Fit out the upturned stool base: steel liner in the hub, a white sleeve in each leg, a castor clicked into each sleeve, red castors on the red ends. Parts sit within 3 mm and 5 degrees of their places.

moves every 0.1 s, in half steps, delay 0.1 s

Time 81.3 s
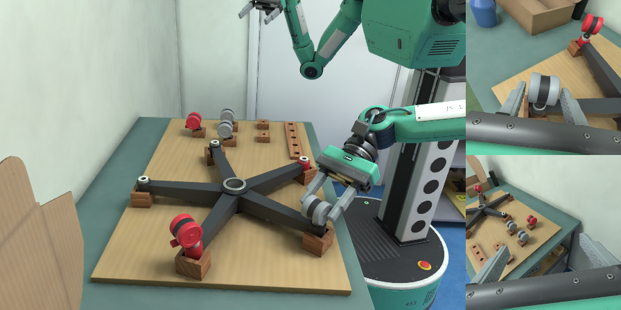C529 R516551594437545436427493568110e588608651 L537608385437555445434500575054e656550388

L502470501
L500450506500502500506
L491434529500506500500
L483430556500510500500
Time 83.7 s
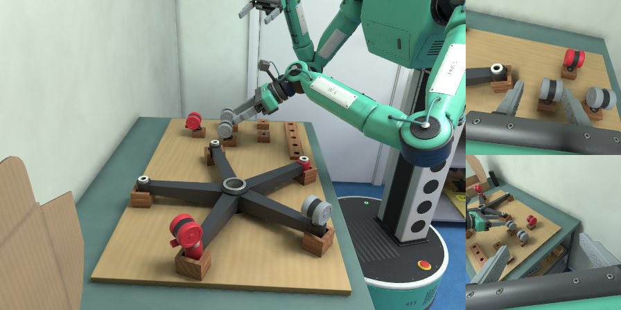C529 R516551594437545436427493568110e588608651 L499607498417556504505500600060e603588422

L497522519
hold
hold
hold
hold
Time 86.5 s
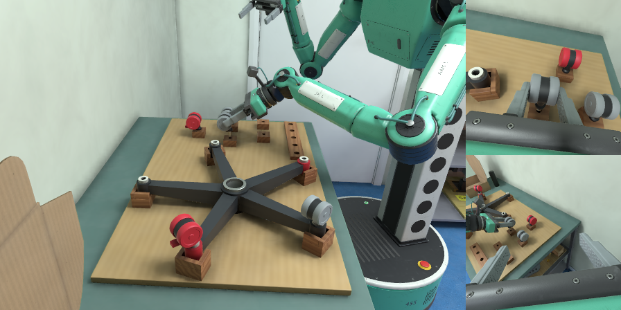C529 R516551594437545436427493568110e588608651 L492609500417556505506500600041e597588427

L451462419500490502500
L443484405500488502500e500480482
L443490403499488504500
L443494405499488504500
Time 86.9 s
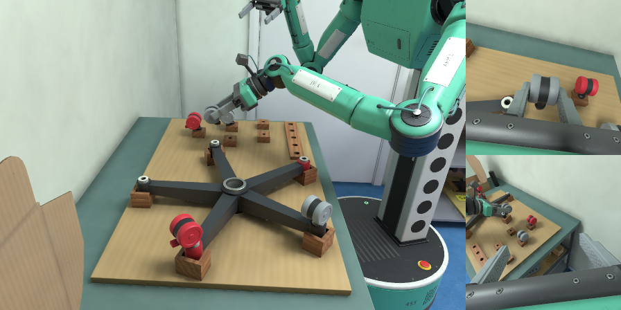C529 R516551594437545436427493568110e588608651 L482600485417555499499500600041e595581422

L443494403499486502500
L443494405500486502500
L443494405501488504500
L443494405499488504500
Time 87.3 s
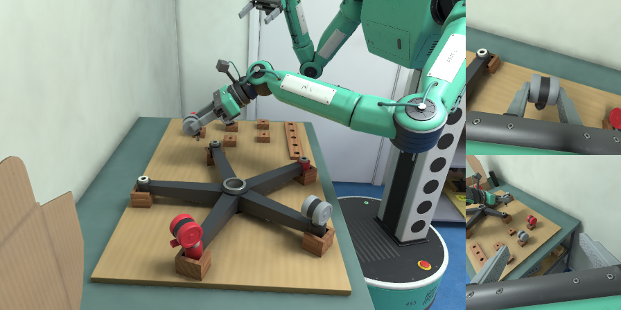C529 R516551594437545436427493568110e588608651 L469599465416554491490500599041e594577420

L443494405499488502500
L443494405499488502500
L444494407499488502500
L446494408499488502500
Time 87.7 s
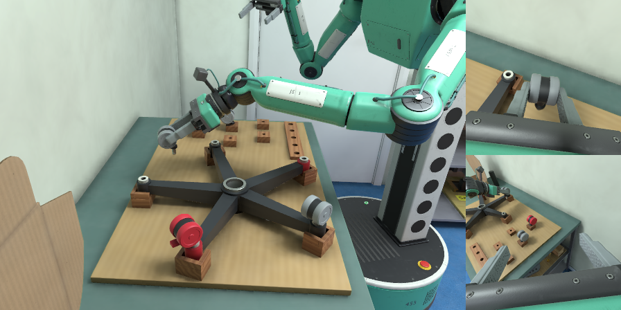C529 R516551594437545436427493568110e588608651 L456599444416552484481500598041e590572420

L450494414499488502500
L460494432501490504500
L471494451500494502500
L485496475
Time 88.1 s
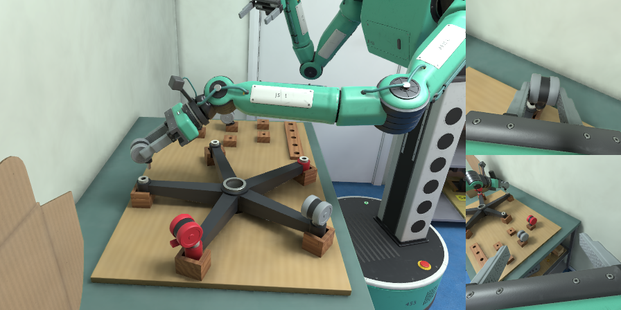C529 R516551594437545436427493568110e589608651 L445598426417551477473500596041e583567423

L497494495498498500500
L504498501
hold
hold
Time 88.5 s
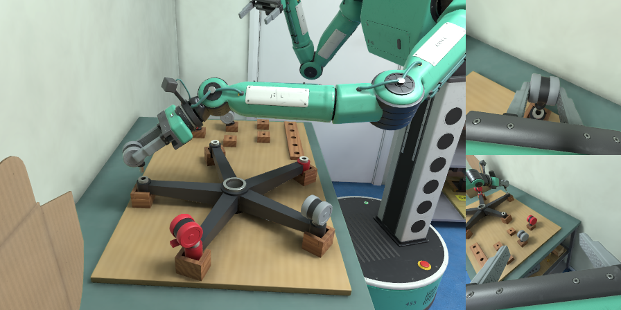C529 R516551594437545436427493568110e589608651 L443598423418551475471500596041e581566425

hold
L502496501
L501496504
hold
L502498501
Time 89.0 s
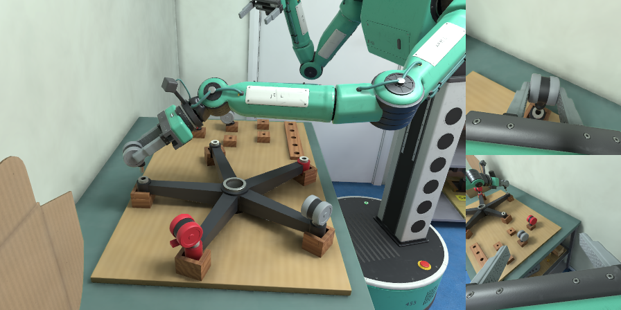C529 R516551594437545436427493567110e589608651 L443598423418551475471500596041e581566425

hold
hold
L504508501
L504520501502500500500
L502526501
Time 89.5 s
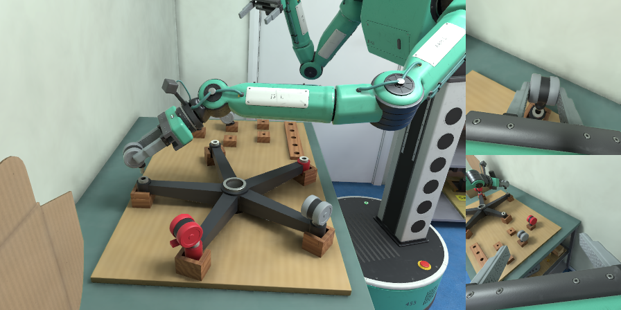C529 R516551594437545436427493568110e589608651 L443599423418551475472500596041e581567425

L502522500
L502520501
L502520501
L502520501
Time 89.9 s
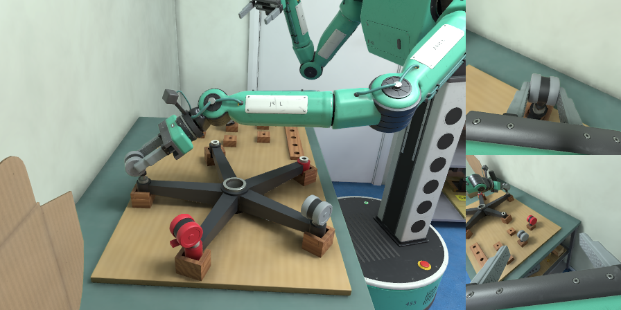C529 R516551594437545436427493568110e589608651 L443605423418551476472499596041e581568426

L502520501
L502510501500500500500
hold
hold
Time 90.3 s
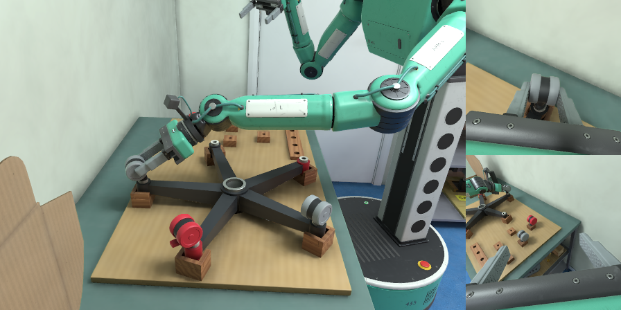C529 R516551594437545436427493567110e589608651 L443607423417551475471500596041e581570427

hold
L502506501
L502502500501500498513
hold
hold
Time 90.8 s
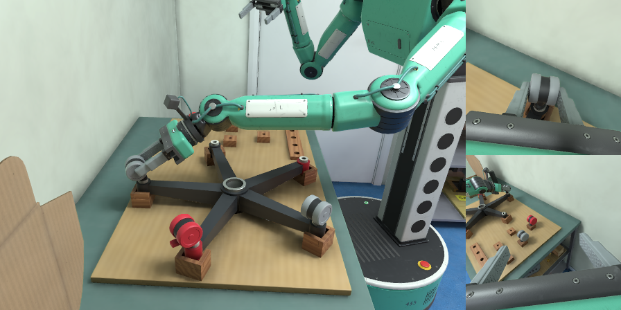C529 R516551594437545436427493568110e589608651 L443607423418551476472500596053e581570427

hold
L504492501
L504474501
L505450505500500500506
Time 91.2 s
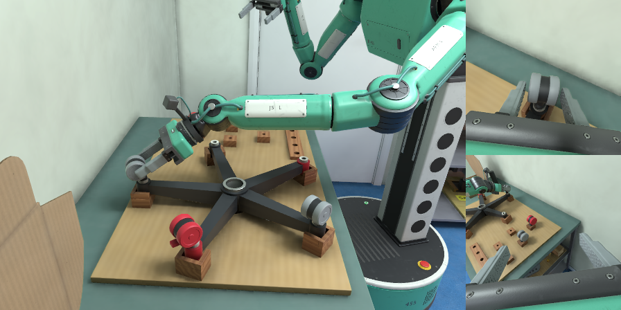C529 R516551594437545436427493568110e588608651 L443607424418552476471500596054e581569427

L515430525500502500500e506488484
L527430551501506498500
L542454576501508498500
L550484593500510498500
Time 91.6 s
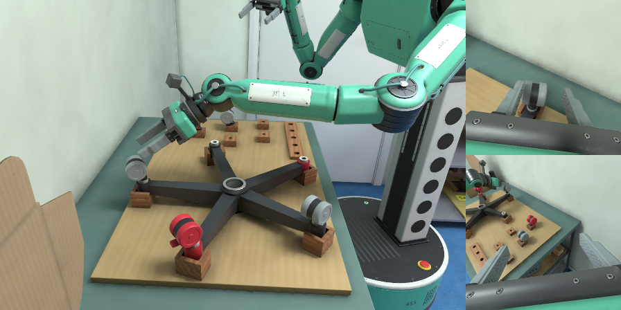C529 R516551594437545436426493567110e588608651 L446595429418552477473500596060e583567423

L556504601500510498500
L554506602500510500500
L555510604501510498500
L555510604501510498500
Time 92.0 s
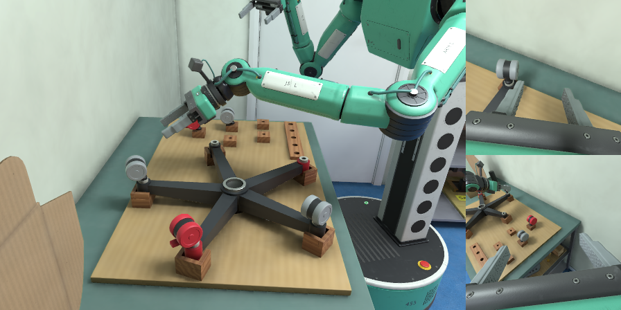C529 R516551594437545436426493567110e588608651 L457594449417553483480500598060e588571421

L557508603500512498500
L555508604500512498500e505530519
L555508604501510498500
L554508602501510498500
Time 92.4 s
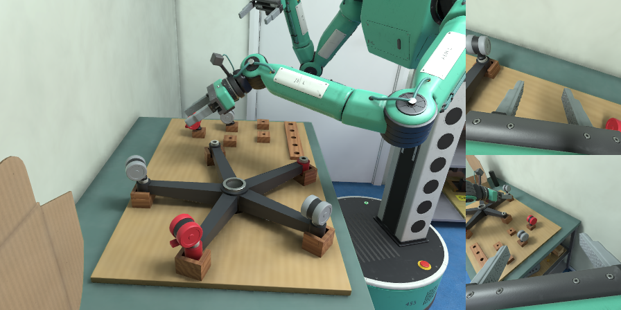C529 R516551594437545436426493567110e588608651 L469596471417554490488500599060e590577423

L556506600500510500500
L557508603500512500500
L556508601500510498500
L554508600501510498500
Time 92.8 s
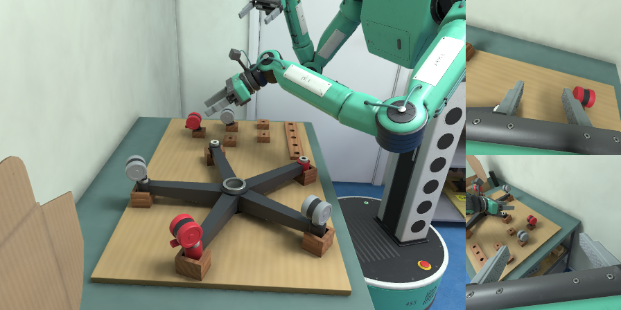C529 R516551594437545436427493567110e588608651 L480598493417555496495500600060e590582429

L554508602501510498500
L556514601500510498500
L552526594500510498500
L547542583500508500500e506538548
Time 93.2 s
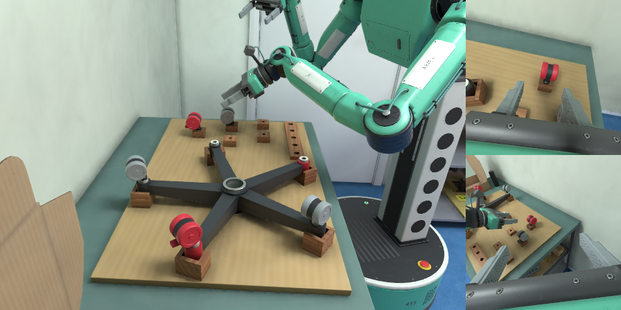C529 R516551594437545436427493568110e588608651 L490600512417556501502500600060e587587437

L535548559
L521542534502502500500
L510524514
hold
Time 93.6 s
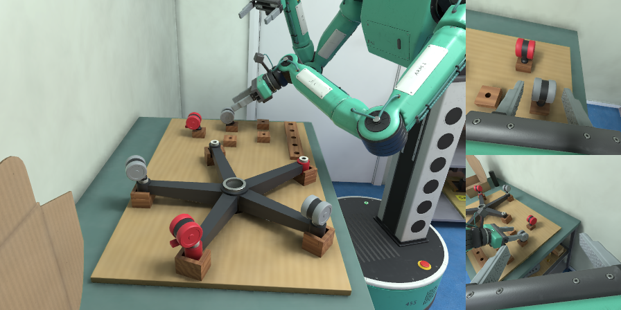C529 R516551595437545436427493568110e588608651 L499610528418557505506500600060e589594445

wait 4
L501498498
hold
hold
L501498498
hold
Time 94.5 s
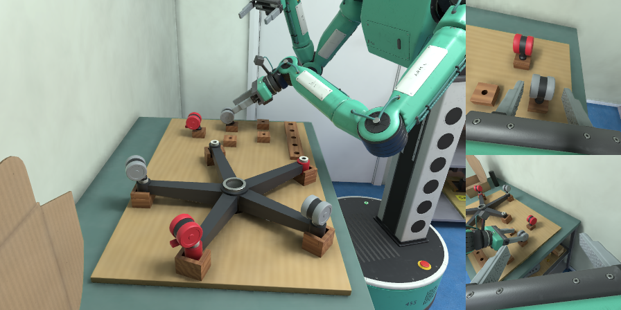C529 R516551594437545436427493568110e588608651 L499611528418557506506499600060e589594445

L501500498
L494512500
L485526499498498500500
L480532501
L482528500
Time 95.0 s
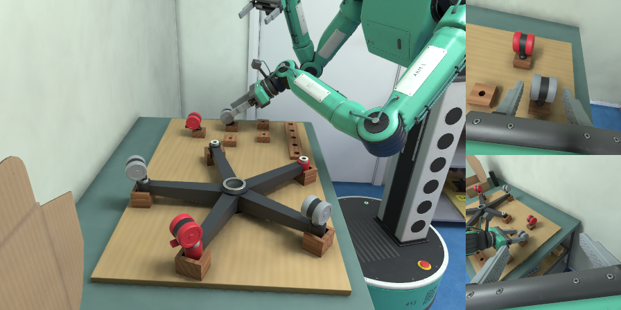C529 R516551594437545436427493568110e588608651 L496615528418557504506500600060e589595446

L490516500
L500504498
hold
L503498497500500500470
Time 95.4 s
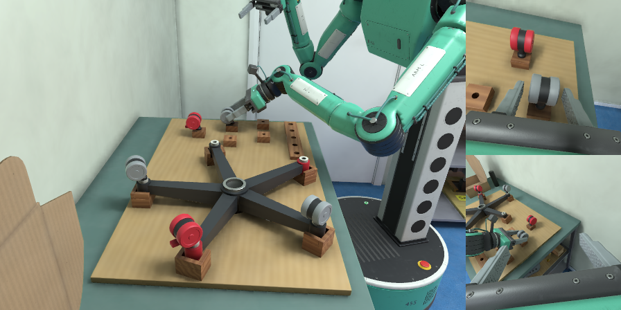C529 R516551594437545436427493568110e588608651 L494618529418557504505500600060e589595448

hold
hold
hold
hold
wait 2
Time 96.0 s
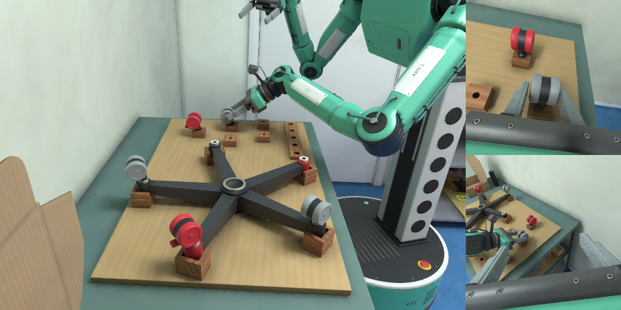C529 R516551594437545436427493568110e588608651 L494618528418557504505500600042e589595448

hold
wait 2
L501478498
L500458492
L495448462500498500500
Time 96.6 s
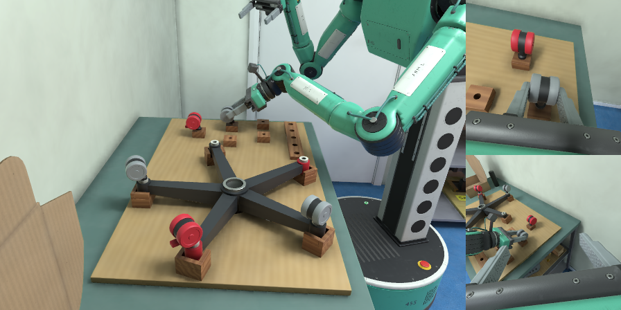C529 R516551595437545436427493568110e588608651 L494615528418557505506500600042e589595447

L488454427499494502500
L483460407501494504500
L482470401501494504500
L481474398499492504500e525480444
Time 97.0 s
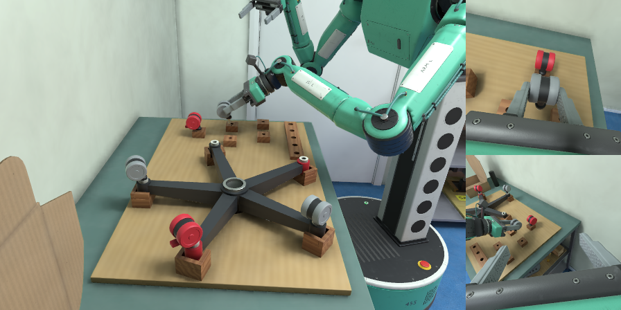C529 R516551594437545436426493567110e588608651 L491607513417556502502500600042e589590439

L483474397499492504500
L483474397499492504500
L483474397499492504500
L483476399501492504500
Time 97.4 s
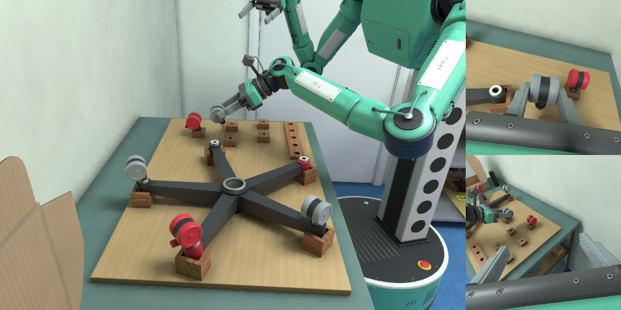C529 R516551594437545436427493567110e588608651 L487602492416554497497501600042e595585426

L483476405501494504500
L487480423499496504500
L493486448499496502500
L498492474
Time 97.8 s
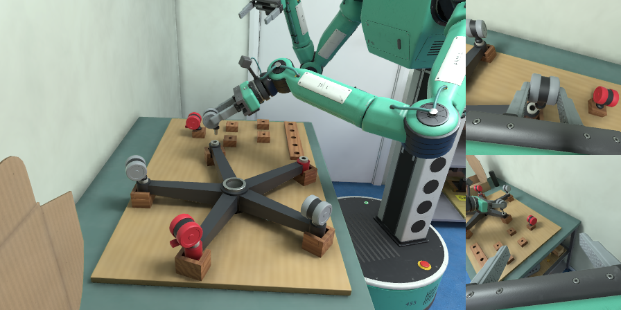C529 R516551594437545436427493567110e588608651 L483598474414551494493501600042e600579417

L500494492
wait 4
L502498501
L502500501
hold
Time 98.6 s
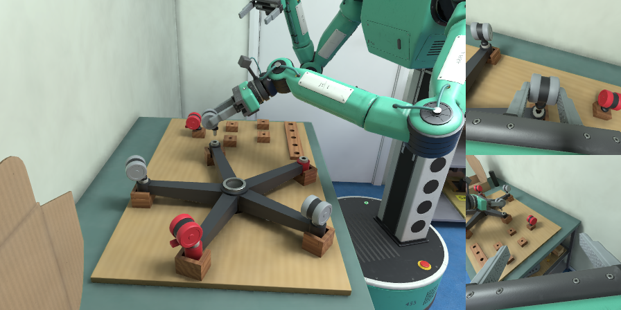C529 R516551594437545436427493567110e588608651 L483597472415551493492501600042e601578415

L502498501
hold
hold
L500510500502500500500
L498522500
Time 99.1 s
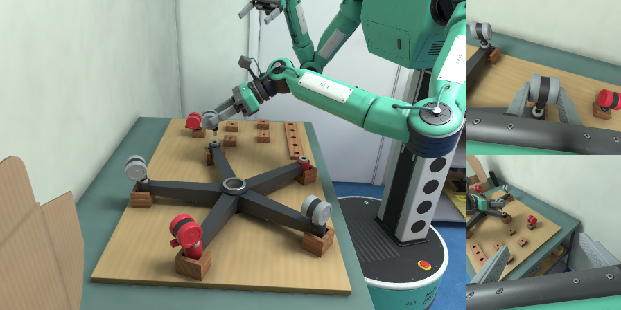C529 R516551594437545436427493568110e588608651 L483597472415551493492501600042e600578416

L500526502
L502522501
L502522500
L502522500
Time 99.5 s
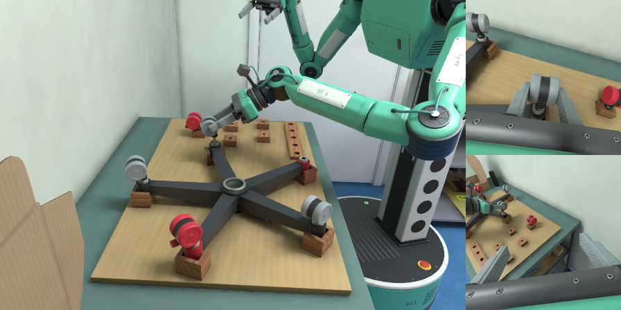C529 R516551594437545436427493568110e588608651 L483602472415552493492500600042e601580417

L502522501
L502518501
L502510501
L502508501502502500500
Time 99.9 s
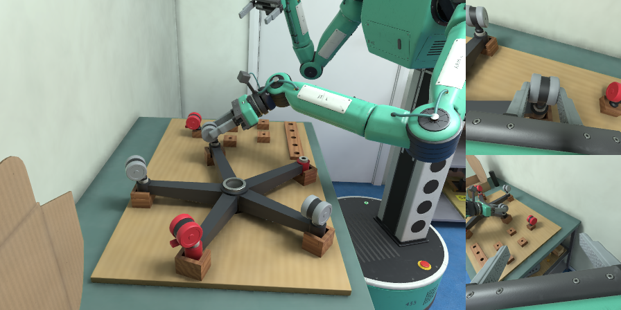C529 R516551594437545436426493567110e588608651 L483607472414551493492500600042e602582417

hold
hold
L500504502
L500502502501500498513
hold
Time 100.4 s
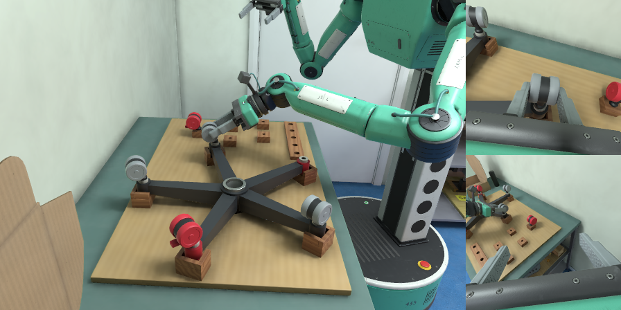C529 R516551594437545436427493567110e588608651 L483607472414551493492500600041e602582417

hold
hold
L504492499
L504476499
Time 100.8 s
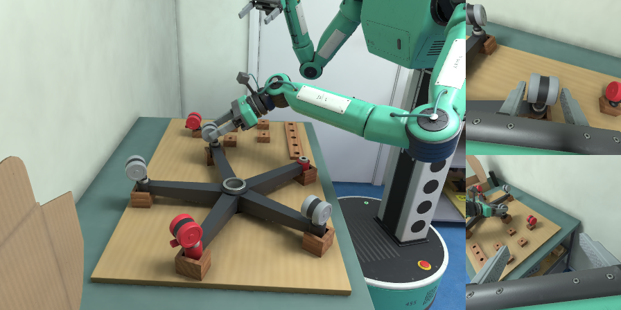C529 R516551594437545436427493568110e588608651 L482607472415552493492500600054e602582417

L502456500
L498432509e483482498
L495420522500502500506
L488444552501506498500
